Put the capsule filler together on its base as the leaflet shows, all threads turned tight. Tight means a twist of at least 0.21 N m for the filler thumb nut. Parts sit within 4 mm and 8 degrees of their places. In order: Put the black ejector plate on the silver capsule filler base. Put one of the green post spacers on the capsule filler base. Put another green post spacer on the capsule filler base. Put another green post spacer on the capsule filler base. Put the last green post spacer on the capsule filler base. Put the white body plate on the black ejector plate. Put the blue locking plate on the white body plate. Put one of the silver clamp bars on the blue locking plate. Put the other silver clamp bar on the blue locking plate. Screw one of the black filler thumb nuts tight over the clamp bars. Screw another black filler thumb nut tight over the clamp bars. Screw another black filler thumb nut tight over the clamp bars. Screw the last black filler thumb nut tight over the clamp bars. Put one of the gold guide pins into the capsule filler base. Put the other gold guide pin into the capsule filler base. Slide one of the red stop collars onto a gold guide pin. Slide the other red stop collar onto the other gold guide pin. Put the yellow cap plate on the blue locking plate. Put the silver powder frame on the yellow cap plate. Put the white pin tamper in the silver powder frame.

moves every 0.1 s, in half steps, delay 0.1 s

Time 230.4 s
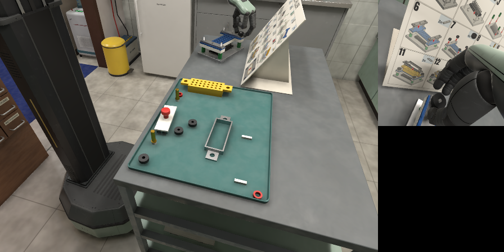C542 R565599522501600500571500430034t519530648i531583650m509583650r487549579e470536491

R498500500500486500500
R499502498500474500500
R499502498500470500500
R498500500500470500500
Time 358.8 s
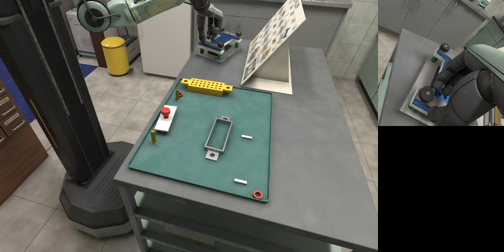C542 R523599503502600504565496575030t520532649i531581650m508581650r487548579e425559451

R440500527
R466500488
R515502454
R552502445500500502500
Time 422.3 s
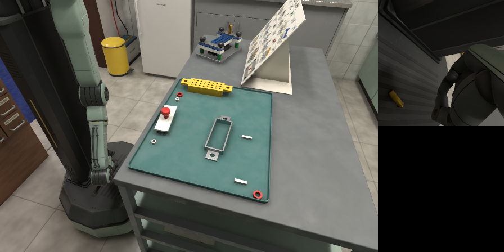C542 R409750434537584540433495574000t522547628i525563630m508552582r487550573e406634444

R501510506495478505500t500478502m500498505r500499506
R501514506493472504500t500483500i498518500m500499504
R501516506492468506500t500491500m500501504
R501516506492466506500
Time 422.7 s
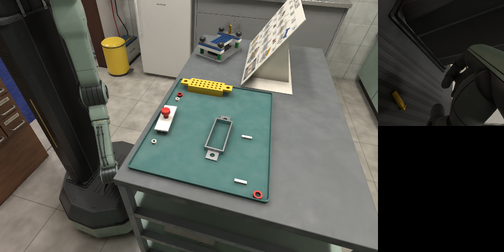C542 R408753436527587542421495561021t522527630i523584630m508551587r487548579e406634445

R501516506491466504500
R499516504491466502500
R499516504491466502500
R500516502489466502500
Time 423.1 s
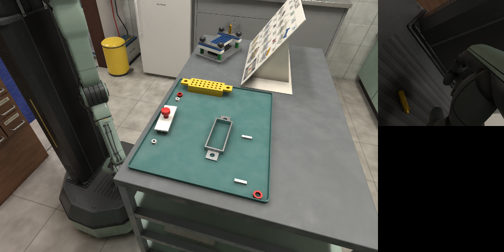C542 R408757437512590541408495539028t522524629i522590630m508552590r487548580e406634446

R498514501489466502500
R498514500490466500500
R500514500490466500500
R500514498490466498500
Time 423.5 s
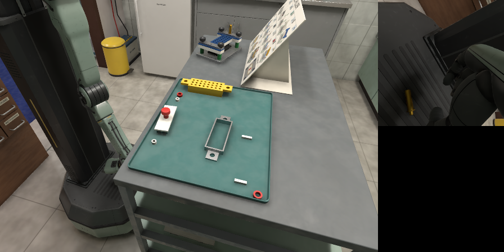C542 R407760437500593536401495513028t522524629i522590630m508552590r487548580e404634447

R500514498490466498500
R500514498492466498500
R503514497493464496500
R503512495493466494500
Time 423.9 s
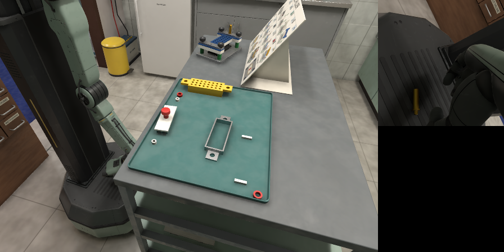C542 R407764436492596528401496486028t522524629i522590630m508552590r487548580e403634447

R503512497493466494500
R505512497493466494500
R505512495493466494500
R503510495495470495500
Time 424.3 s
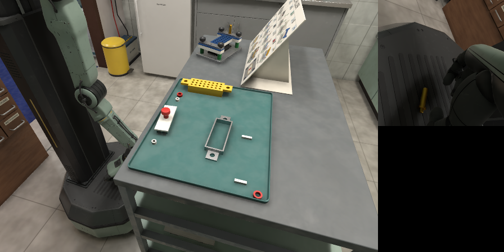C542 R408767435489597520408498460028t522524629i522590630m508552590r487548580e402634447

R503508497497476495500
R504506499497482495500
R504504499499488496500
R502502499500494498500
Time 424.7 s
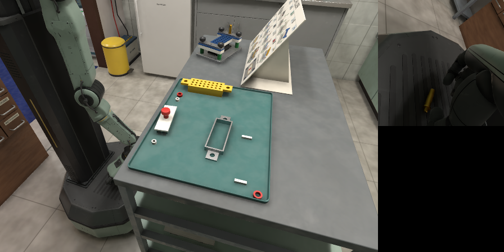C542 R408769434489598514418499443028t522524629i522590630m508552590r487548580e401634446

hold
hold
hold
R499500498
hold
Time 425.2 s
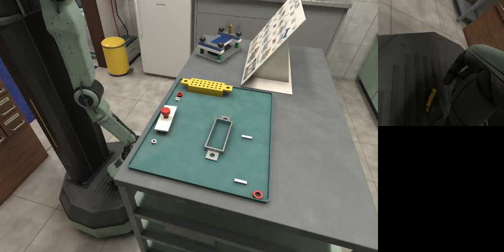C542 R409769433490598514419500441028t522524629i522590630m508552590r487548580e400634446

hold
hold
R500504500e500504500
R500516500e500518500
R500530500e500532500
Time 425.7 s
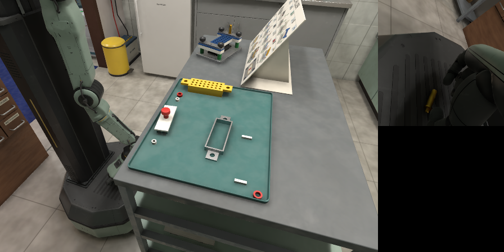C542 R408769433490598514419500441028t522524629i522590630m508552590r487548580e400634446

R500536500e498538500
R500530500e496532499
R500514500e498516500
Re500504500
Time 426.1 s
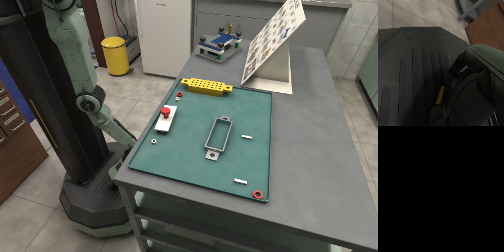C542 R408776433490598514419500441028t522524629i522590630m508552590r487548580e400641446

hold
hold
R500502500
hold
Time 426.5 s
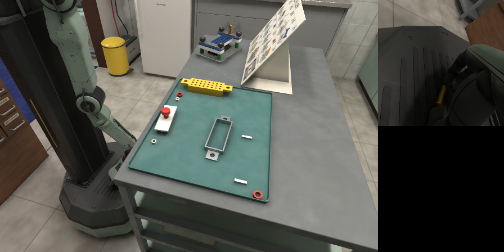C542 R408777433490598514419500441028t522524629i522590630m508552590r487548580e400642446

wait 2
Rt500504500i500496500
Rt500506499i500495500
Ri500495500
Rt500501499i500499499
